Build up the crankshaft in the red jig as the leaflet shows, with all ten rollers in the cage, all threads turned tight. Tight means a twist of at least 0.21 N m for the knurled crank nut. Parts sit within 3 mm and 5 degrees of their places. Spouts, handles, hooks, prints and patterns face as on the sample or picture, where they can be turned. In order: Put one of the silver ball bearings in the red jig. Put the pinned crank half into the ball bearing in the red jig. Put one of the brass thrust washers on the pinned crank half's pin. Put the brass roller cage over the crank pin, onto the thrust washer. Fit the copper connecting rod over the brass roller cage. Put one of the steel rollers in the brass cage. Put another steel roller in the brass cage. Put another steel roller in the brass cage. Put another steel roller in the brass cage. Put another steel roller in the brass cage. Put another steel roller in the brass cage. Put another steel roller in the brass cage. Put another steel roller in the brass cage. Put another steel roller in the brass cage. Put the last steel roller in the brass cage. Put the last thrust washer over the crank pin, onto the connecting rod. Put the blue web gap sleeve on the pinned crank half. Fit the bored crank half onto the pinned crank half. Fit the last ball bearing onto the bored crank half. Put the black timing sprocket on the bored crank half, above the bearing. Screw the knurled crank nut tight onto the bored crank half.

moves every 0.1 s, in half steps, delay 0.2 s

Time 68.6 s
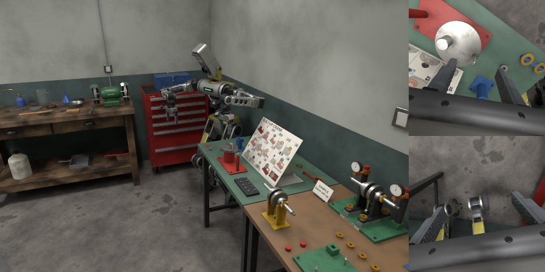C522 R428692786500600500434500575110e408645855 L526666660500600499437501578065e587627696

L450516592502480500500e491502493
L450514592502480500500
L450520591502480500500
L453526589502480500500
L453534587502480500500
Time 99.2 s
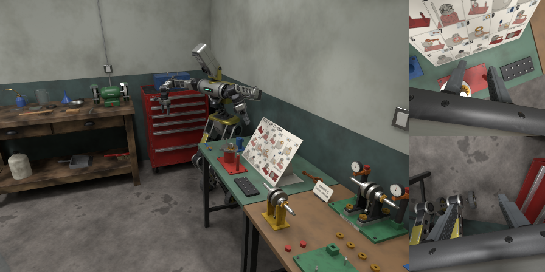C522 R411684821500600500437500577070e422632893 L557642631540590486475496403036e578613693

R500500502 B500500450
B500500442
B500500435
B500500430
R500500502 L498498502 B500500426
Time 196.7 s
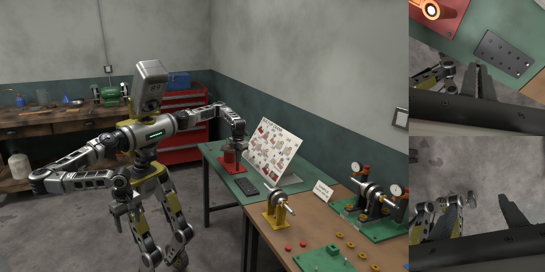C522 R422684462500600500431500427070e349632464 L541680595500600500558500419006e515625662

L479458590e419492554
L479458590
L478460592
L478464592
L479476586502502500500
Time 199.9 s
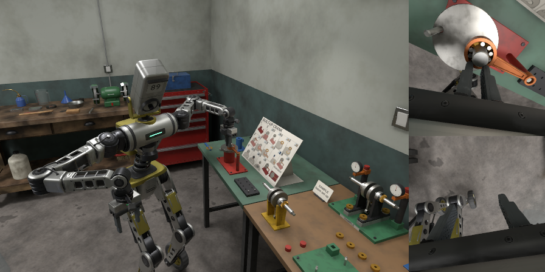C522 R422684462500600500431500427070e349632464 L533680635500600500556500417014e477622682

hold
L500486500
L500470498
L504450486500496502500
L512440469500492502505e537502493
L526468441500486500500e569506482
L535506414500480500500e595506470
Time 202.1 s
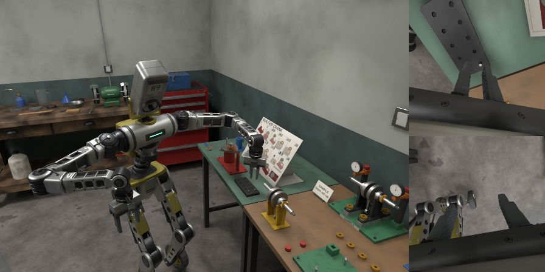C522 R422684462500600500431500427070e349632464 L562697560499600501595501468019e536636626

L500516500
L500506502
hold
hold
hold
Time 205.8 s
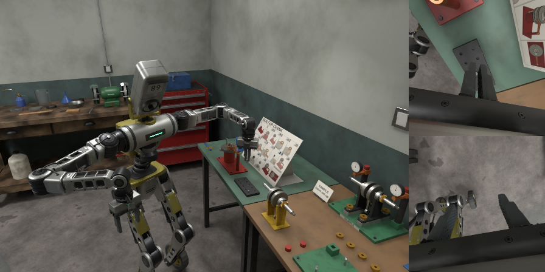C522 R422684462500600500431500427070e349632464 L554679594500600499595500468006e518626660

L474468597e424490559
L474468597
L474468597500502500500
L474468597
L474470595
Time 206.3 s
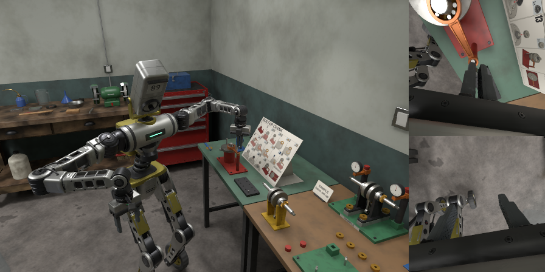C522 R422684462500600500431500427070e349632464 L546669623500600500594500467006e496623675

L474482592e427500523
L481514570e444506515
L489544543e465506508
L496552520e481504504
L499546506
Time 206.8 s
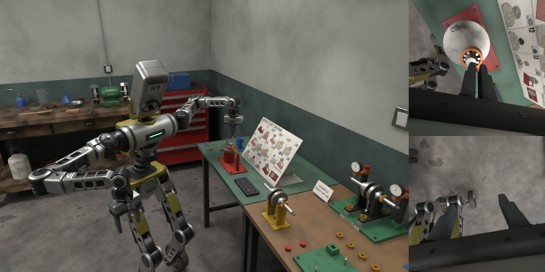C522 R422684462500600500431500427070e349632464 L540668643500600500594500467006e479623681

L500530500500502500500
L500516500
L500506500
hold
hold
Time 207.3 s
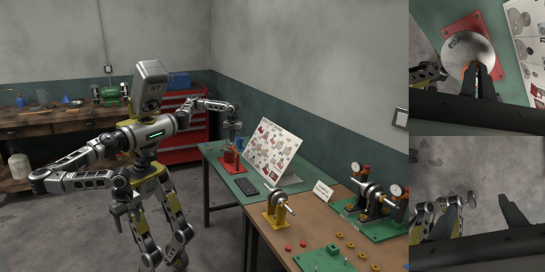C522 R422684462500600500431500427070e349632464 L540677645500600500594500466006e478623682

L500500498
L499502496
L499502494
L499506496
L500510498
L500510500
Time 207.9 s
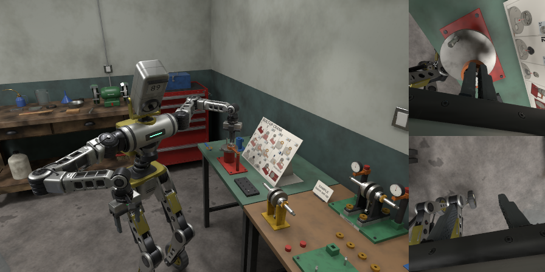C522 R422684462500600500431500427070e349632464 L539677644500600500594500466006e478623682

L500510500
L500510500
L500508500
hold
hold
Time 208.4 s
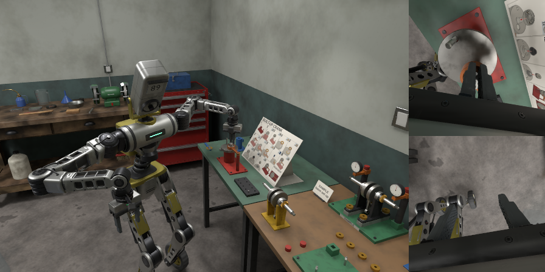C522 R422684462500600500431500427070e349632464 L539680644500600500594500466006e478623682

hold
L500500500500498500510
L500500500500498500508
L500500500500500500500
hold
hold
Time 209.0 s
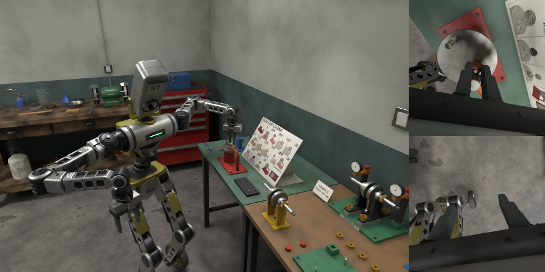C522 R422684462500600500431500427070e349632464 L539680644500600500594500466014e478623682

hold
L500486500
L500470498
L501450490e510502497
L503440472500500500505e521504497
L509464441e546502490
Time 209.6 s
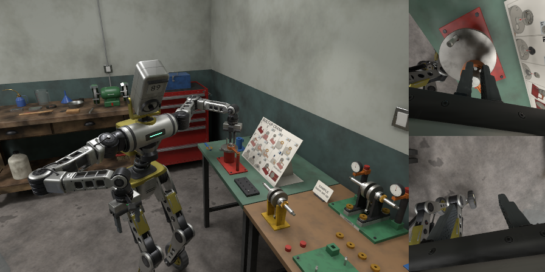C522 R422684462500600500431500427070e349632464 L539676644500600500594500466014e479623681

L513498411
L517520397
L517528395500498500500
L515530395
L515530395
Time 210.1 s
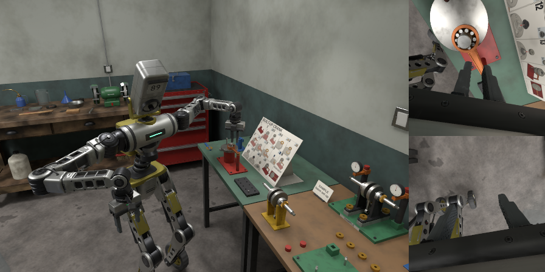C522 R422684462500600500431500427070e349632464 L543672623500600500594500466019e497623675

L515530397
L515530397500498500500
L517530397
L517530395
L515530395
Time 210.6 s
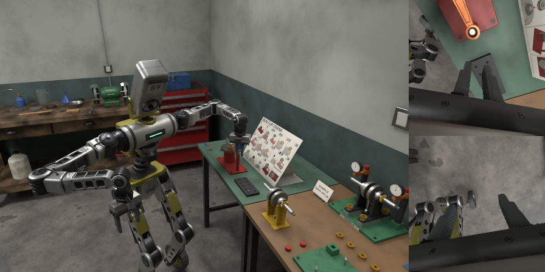C522 R422684462500600500431500427070e349632464 L547681591500600501595501468019e520627658

L515530397e555516412
L517530397498498498500
L517530399498498498500
L513542413
L511552431
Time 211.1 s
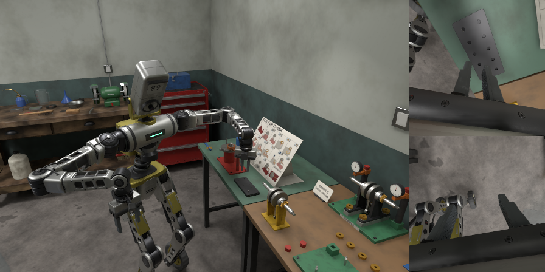C522 R422684462500600500431500427070e349632464 L551689565500600500595500469019e534632633

L505554458
L502550482
L502534496
L502516500
L500504500
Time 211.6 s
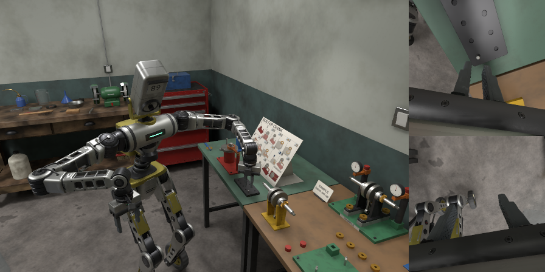C522 R422684462500600500431500427070e349632464 L553702552500600500595500469019e536638622

hold
L500500500
hold
L500502500
L500510500
L500520502
L500524502
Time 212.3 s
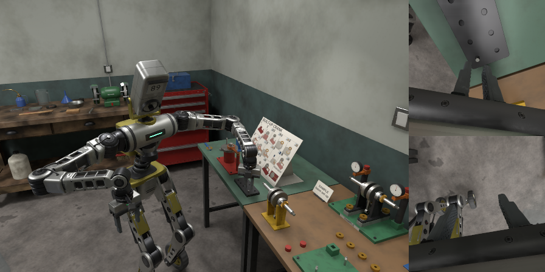C522 R422684462500600500431500427070e349632464 L553704552500600500595500469019e536638622

L500522500
L500514500500498500500
hold
hold
L500500500500500500488
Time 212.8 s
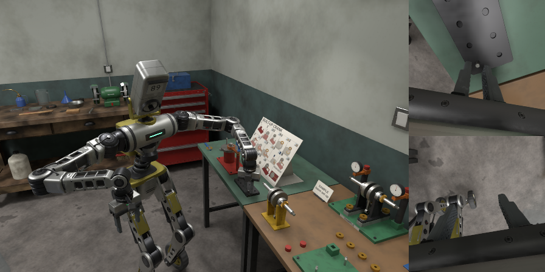C522 R422684462500600500431500427070e349632464 L553709553500600500595500470019e536640621

hold
hold
L500500500500500500497
hold
hold
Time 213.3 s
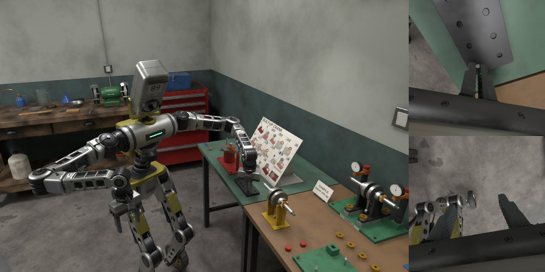C522 R422684462500600500431500427070e349632464 L553709553500600500595500470006e536640621

L500500500500500500507
hold
hold
hold
hold
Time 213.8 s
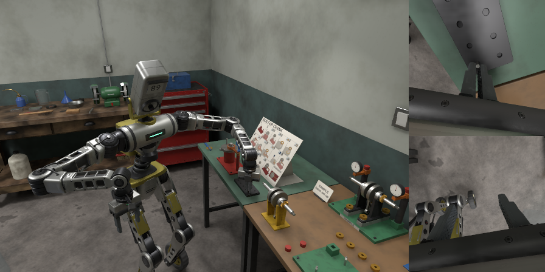C522 R422684462500600500431500427070e349632464 L553709553500600500595500470006e536640621

L500486500
L498470500
L497448510
L495432524
L490432549500502500500
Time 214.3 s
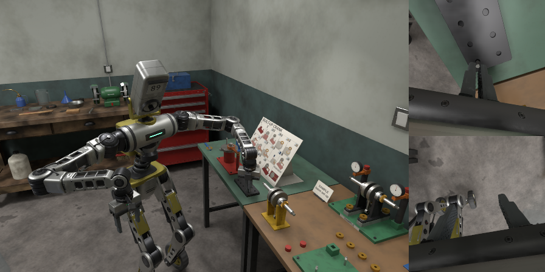C522 R422684462500600500431500427070e349632464 L552704553500600500595500470006e536638623

L485442575
L481452590
L478458596
L478460596502502502500
L478460596
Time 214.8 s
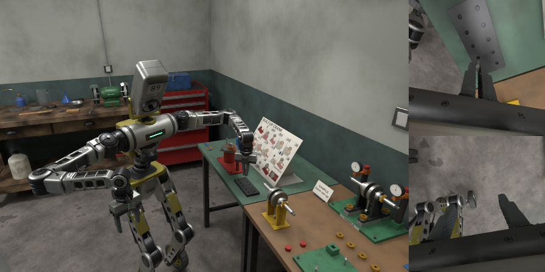C522 R422684462500600500431500427070e349632464 L549688571501600500595499469006e529631644

L478460596
L478460596
L478460596500502500500
L478460596e421488565
L478458596e418498556
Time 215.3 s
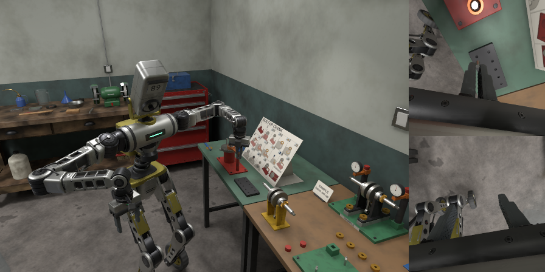C522 R422684462500600500431500427070e349632464 L542676600500600500595500467006e512624666

L478460596
L478464596502502502500
L480474592
L485506571
L490540545
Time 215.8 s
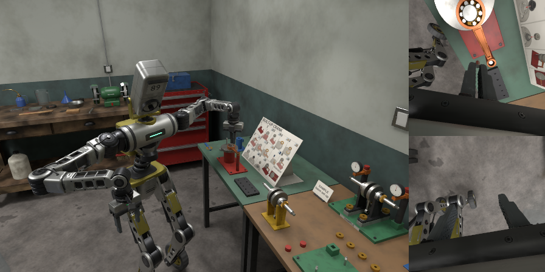C522 R422684462500600500431500427070e349632464 L537666624500600500594500466006e488624679

L495552522e475504507
L499546508
L500532500
L500516500
L500506500
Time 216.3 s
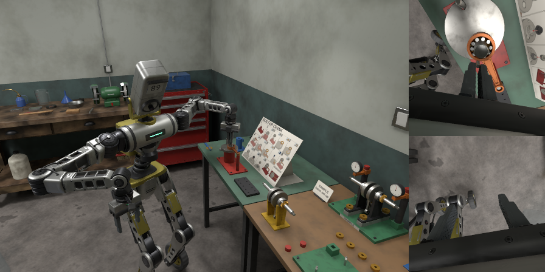C522 R422684462500600500431500427070e349632464 L535676633500600500594500466006e482624681

hold
hold
hold
L502500500
L504500502
L503504504
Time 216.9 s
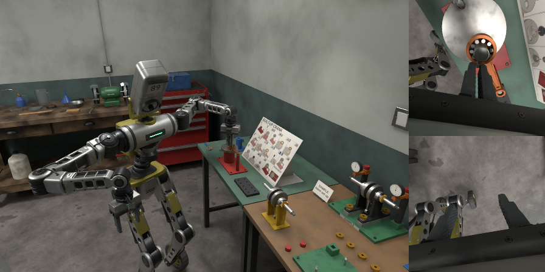C522 R422684462500600500431500427070e349632464 L535677633500600500594500466006e482624681

L502508502
L502510500
L500510500
L500510500
L500508500
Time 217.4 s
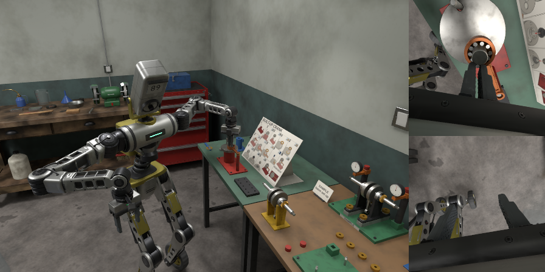C522 R422684462500600500431500427070e349632464 L536679633500600500594500466006e482624681

L500506500
hold
hold
hold
L500500500498500498510
L500500500498500498508
